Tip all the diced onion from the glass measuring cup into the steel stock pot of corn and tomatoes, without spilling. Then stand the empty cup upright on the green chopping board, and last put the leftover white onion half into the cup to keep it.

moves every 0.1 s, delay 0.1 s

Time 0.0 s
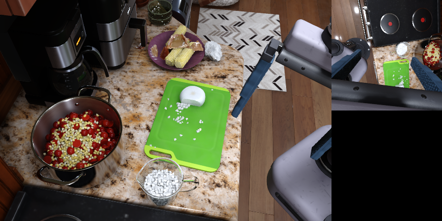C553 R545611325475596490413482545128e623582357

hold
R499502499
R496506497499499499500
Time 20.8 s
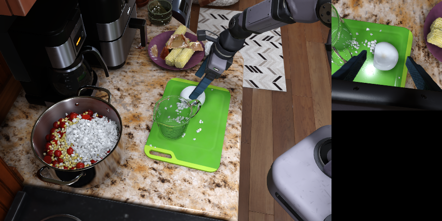C553 R525711437462592502525508597101e585595388

hold
hold
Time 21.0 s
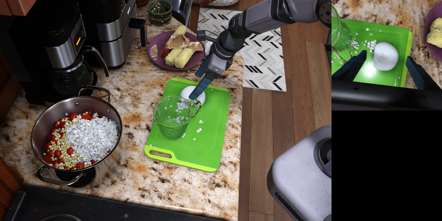C553 R525711437462592503525508597101e585595388

hold
R499500500
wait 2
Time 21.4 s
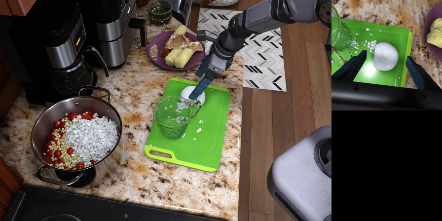C553 R525711437462592503525508597101e585595388

hold
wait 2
R499504500500500500497
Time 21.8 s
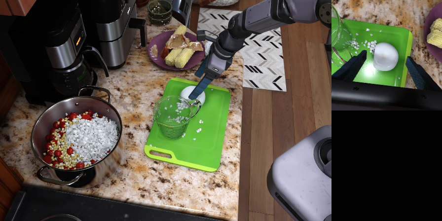C553 R525711437462592503525508597101e585595388

R497508500500499500500
R496513500500498500500
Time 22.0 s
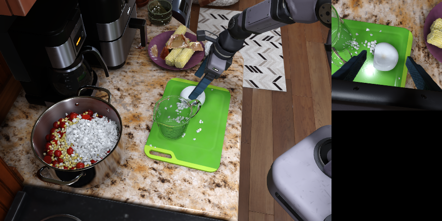C553 R525711436462592503525508597098e585595388

R496518499500498500500
R497519499
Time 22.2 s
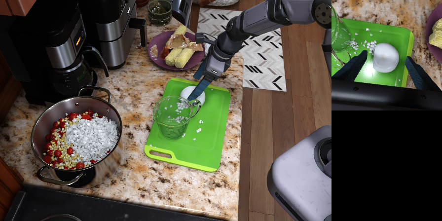C553 R524714436462592502523508597098e584596389

R499517500500499500500
R500513500500500500497
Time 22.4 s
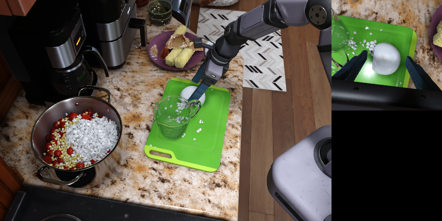C553 R523718436462592501522508597098e582598391

R500509500
hold
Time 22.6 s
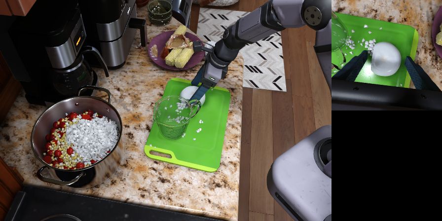C553 R523721436462592501522508597095e581600393

R500501500
hold
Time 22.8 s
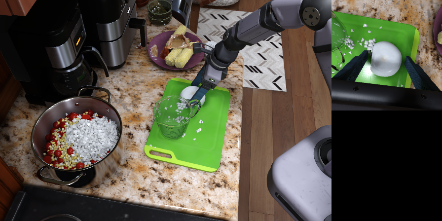C553 R523722436462592501522508597095e580600393

hold
hold
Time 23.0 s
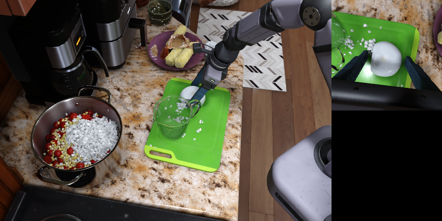C553 R523722436462592502522507597095e580600393

hold
hold
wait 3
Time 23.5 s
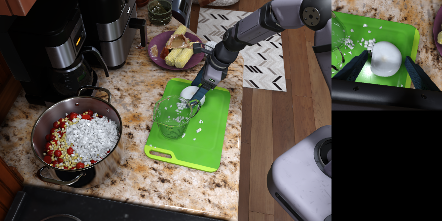C553 R523722436462592502522507597095e580600393

hold
R500500500500500500460
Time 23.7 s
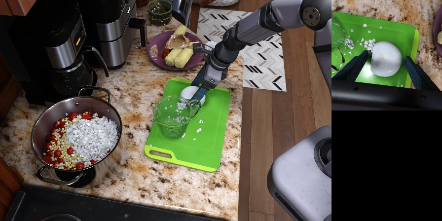C553 R523722436462592502522507597095e580600393

R500500500500500500460
R500500500500500500460
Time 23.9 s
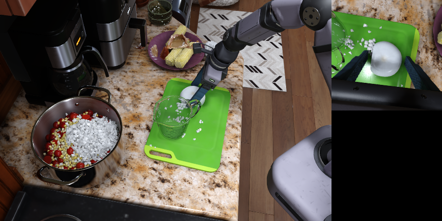C553 R523723436462592502522507597081e581600393

R500500500500500500490
R500498500500500500490
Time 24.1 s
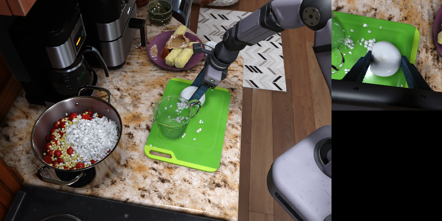C553 R523723436462592502522507597073e581600393

R500493500500500500490
R499484500
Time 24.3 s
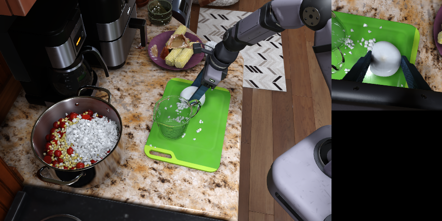C553 R523723436462592502522507597073e581600393

R499475499
R498465496
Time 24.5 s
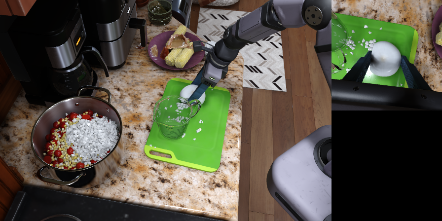C553 R523719436462592502522507597073e581599392

R497456494
R494453489
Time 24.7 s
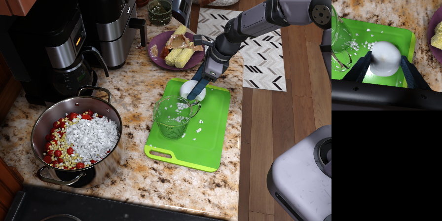C553 R522712436462592502522507597073e584596388

R491454483501500499500
R486464474502500499500
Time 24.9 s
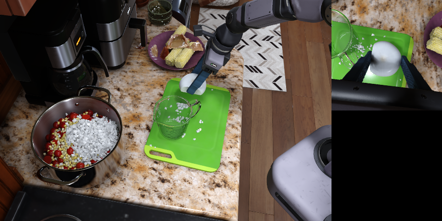C553 R521702433462592502522507597073e587591383

R481478464502499500500
R478489458502499500500
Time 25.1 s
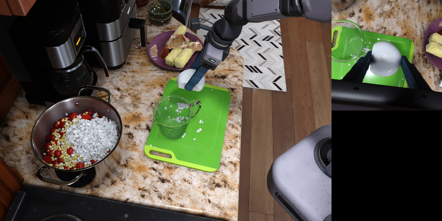C553 R519693428463593503522505597073e589588376

R476495457502500500500
R478498461502500500500
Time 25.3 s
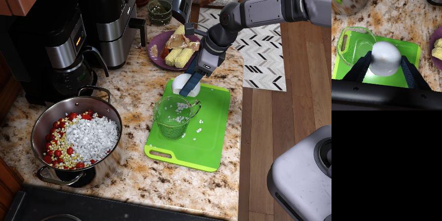C553 R514691419463593505522503598073e589586371

R482500466502500500500
R487501475
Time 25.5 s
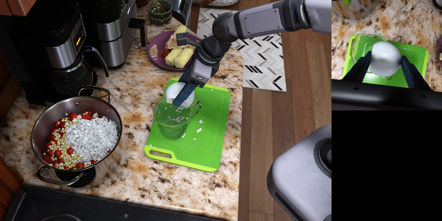C553 R509690410463593507522501598073e589585367

R491501484
R495501492500500500500
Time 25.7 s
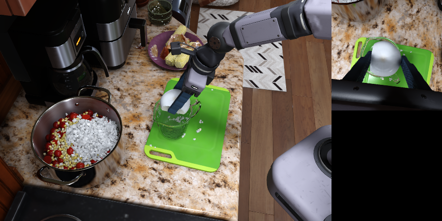C553 R506691404464593508522500598073e588585365

hold
hold
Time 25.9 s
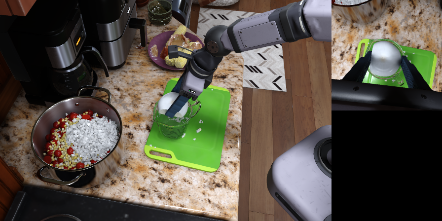C553 R505691402464593508522500598073e588585364

R501499500
hold
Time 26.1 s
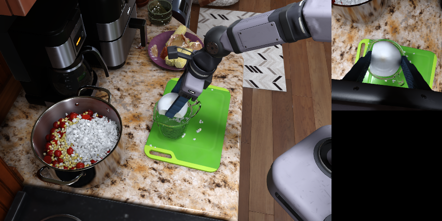C553 R505691402464593508522500598073e588585364

R500502499
R500506499
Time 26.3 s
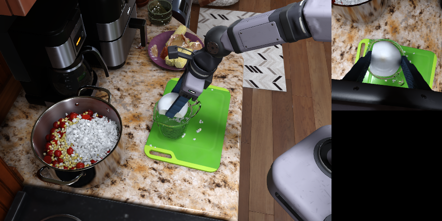C553 R505691402464593508522500598073e588585364

R501510499
R501513499
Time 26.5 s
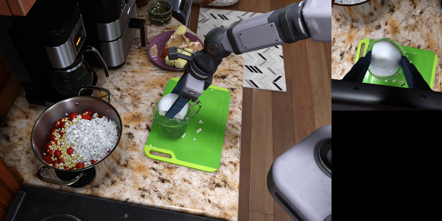C553 R505692402464593508522500598073e587585364

R501515499
R500515499
